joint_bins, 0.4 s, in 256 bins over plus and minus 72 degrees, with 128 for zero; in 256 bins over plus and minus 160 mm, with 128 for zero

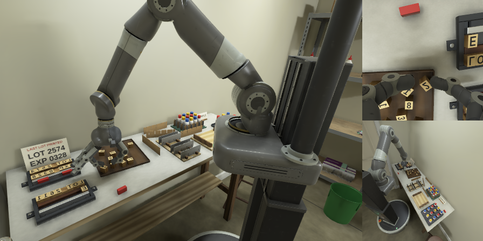R joints -7 42 -5 108 7 34 -59, 583 41 61, 2 7 -100, 77 64 6, 25, tips 0 -25 158, 30 124 157, 0 23 160, -30 122 159. Torso joints 860. Base. Camera 186 667 571, 15 -91 -39, -98 -18 6

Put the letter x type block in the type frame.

119 127 110 135 148 122 175 42 128 128 128 128 128 128 128 128 128 128 128 128 128 128 128 128
